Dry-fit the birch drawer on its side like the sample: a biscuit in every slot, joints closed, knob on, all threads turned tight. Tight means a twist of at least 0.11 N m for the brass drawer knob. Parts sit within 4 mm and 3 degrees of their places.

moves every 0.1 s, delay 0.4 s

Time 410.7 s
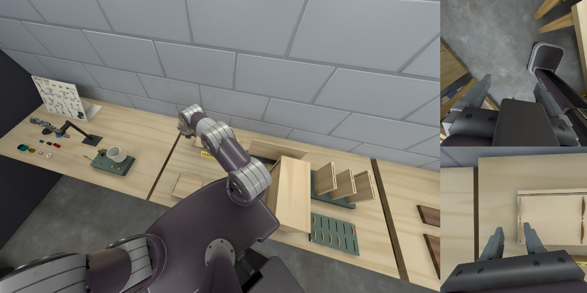C560 R450722399502594533600501492042e473612345 L383665201500600500583500556094e408546213 E466560

hold
R512490497500506502500
R526478495499512504500
R542466493499519507500
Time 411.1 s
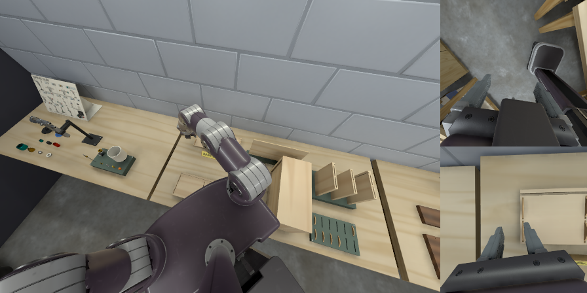C560 R452722399502594533600500492042e476612345 L384666201500600500583500556094e411546213 E466560

R553459491498524508500
R558455489498527508500
R559454488498528508500
R558455488498528508500
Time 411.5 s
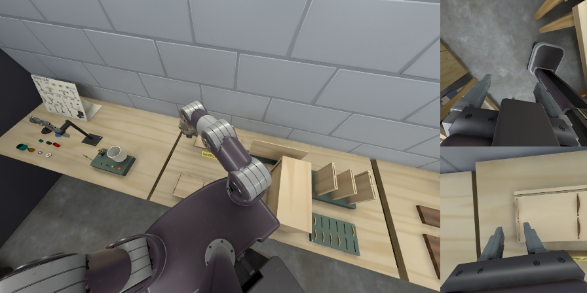C560 R458717397502595532598504481042e481600346 L384666201500600500583500556094e411546213 E466560

R558455488497528508500
R559455488497528508500
R559456488497528507500
R559460486497528507500
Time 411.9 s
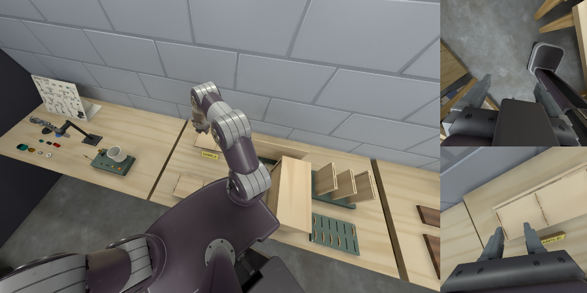C560 R477700394502595530586514450042e491584345 L384665201500600500583500556094e410546213 E466560

R560464484497528507500
R562471481498528506500
R563479478497528506500
R565486475497528506500
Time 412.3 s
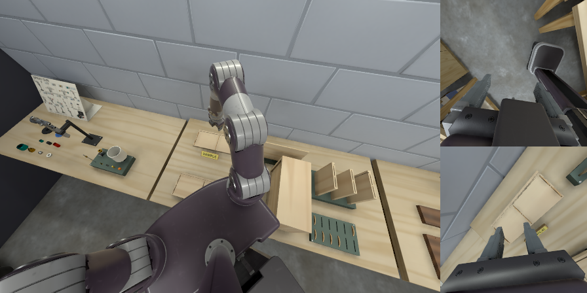C560 R501682390502596527557521421042e508564342 L384666201500600500583500556094e410546213 E466560

R567492473498528506500
R568496470498528506500
R569499468498529506500
R568501467498529505500
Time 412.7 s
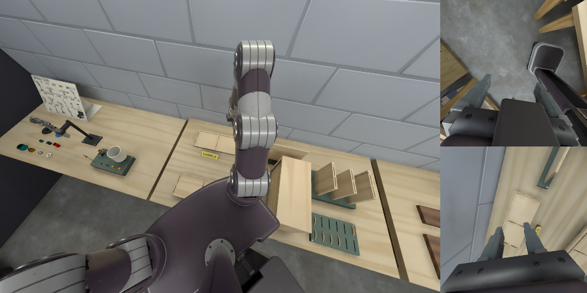C560 R525670382502597524520523405042e523551337 L384665201500600500583500556094e410546213 E466560

R568502467497528505500
R568501468497528504500
R568501467497529504500
R566501466498529504500
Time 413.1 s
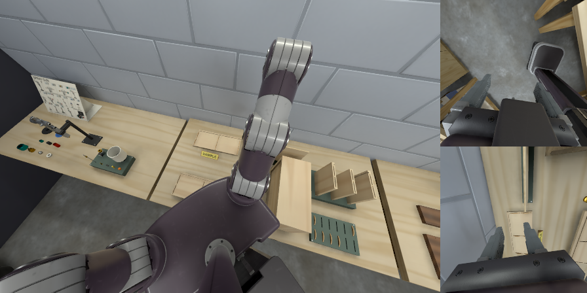C560 R552667371501598521479520404042e540548330 L384665201500600500583500556094e410546213 E466560

R564502463498529504500
R562504460497529503500
R561505459497529503500
R559506457497529503500
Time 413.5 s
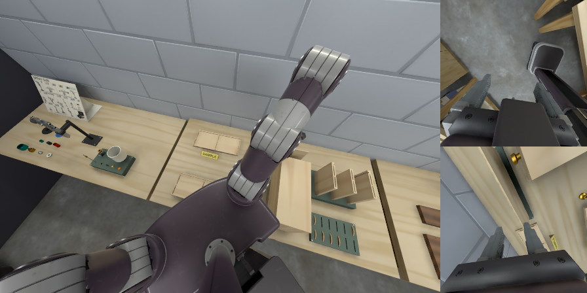C560 R580667358501599517441514420042e556549322 L384665201500600500583500556094e410546213 E466560

R558507454497529503500
R557507453497529502500
R557507453497529502500
R556507453497528502500
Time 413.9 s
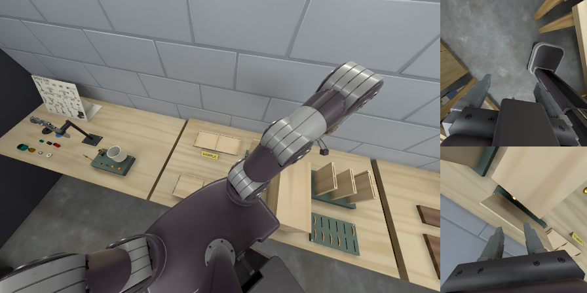C560 R605669343501599514414508450042e571554314 L384665201500600500583500556094e409546213 E466560

R554508455498527501500
R544510463498523501500
R533512471498518500500
R519517483499511500500
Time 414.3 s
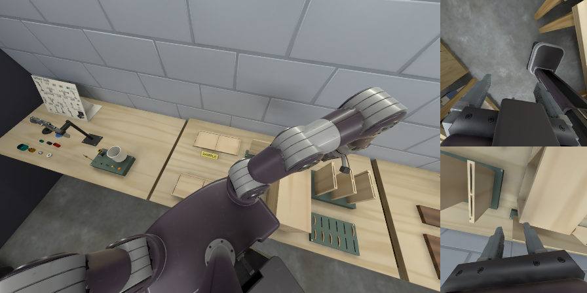C560 R629672324501599510401502489042e584562304 L383665201500600500583500556094e409546213 E466560

R509520492499505499500
R503514498
hold
hold
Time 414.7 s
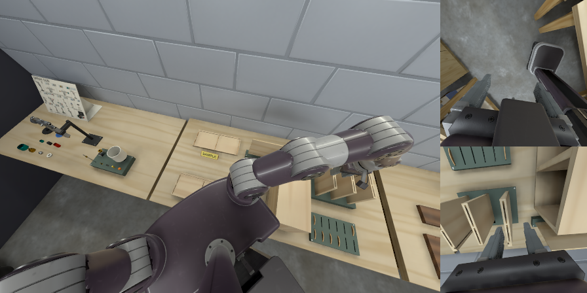C560 R647677308501600508402499521042e593574296 L383665201500600500583500556094e409546213 E466560

hold
hold
R498499500
R497499501
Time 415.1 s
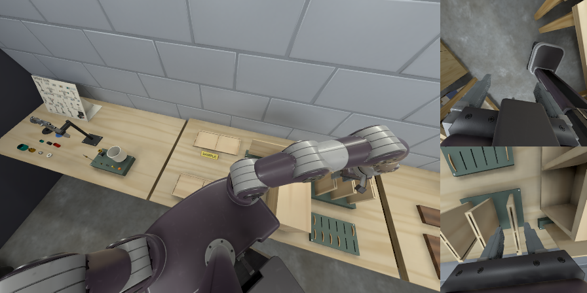C560 R650682306502600507403500525042e596579295 L383665201500600500583500556094e409546213 E466560

R497499501
hold
hold
R497514495500501500500
R496530489500502500500
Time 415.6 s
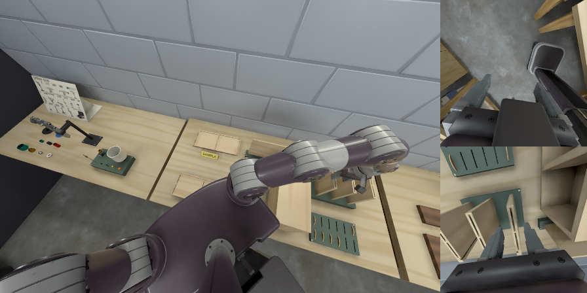C560 R650682306502600507403500525042e596579295 L383665201500600500583500556094e409546213 E466560

R496543488500502501500
R497547490
R498543495
R498534498
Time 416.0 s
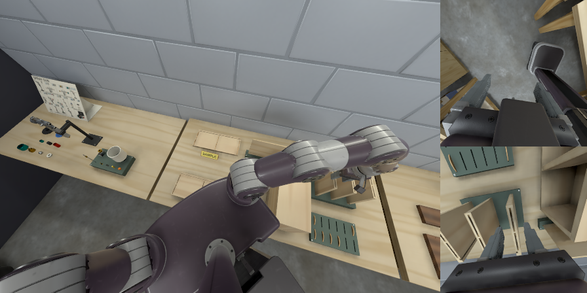C560 R649686305502600507403500526042e597583294 L383665201500600500583500556094e409546213 E466560

R498519499
hold
R499499500
R499499500500500499460
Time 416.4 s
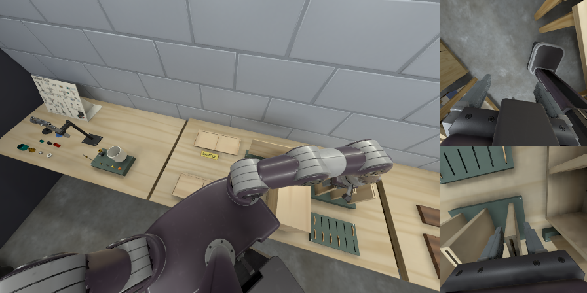C560 R648704301501600507404499527042e600596293 L383665201500600500583500556094e409546213 E466560

R499499501500500499460
R499499501500500500472
hold
R499497501
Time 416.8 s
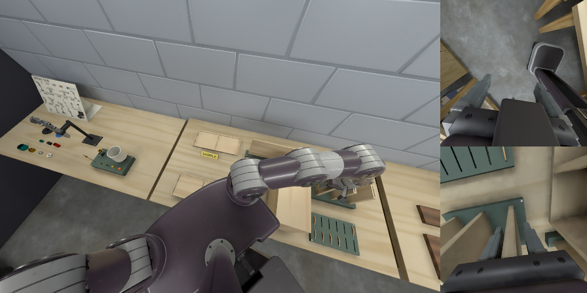C560 R648708301501600507404499527042e601598293 L383665201500600500583500556094e409546213 E466560

R499485501
R499473501
R499467500
R498470500
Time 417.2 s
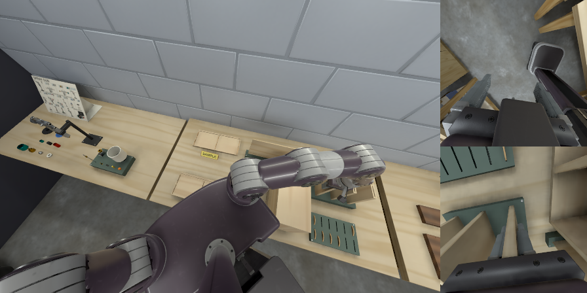C560 R648708301501600507404499527019e601598293 L383665201500600500583500556094e409546213 E466560

R498480500
hold
hold
hold
